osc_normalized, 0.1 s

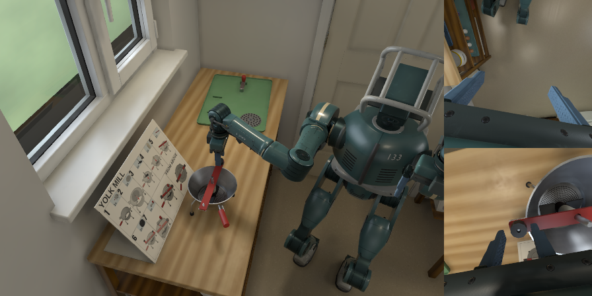R 346 -476 156, -1 0 -100, 93 36 -1, 44. L 386 157 401, 0 0 -100, 0 100 0, 110. Base. Camera 1069 30 1054, -60 -41 -69, -57 82 0

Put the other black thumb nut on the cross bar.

[-0.106, -0.056, 0.058, 0.000, 0.000, 0.091, 0.20, 0.000, 0.000, 0.000, 0.000, 0.000, 0.000, -1.00, 0.000, 0.000, 0.000]
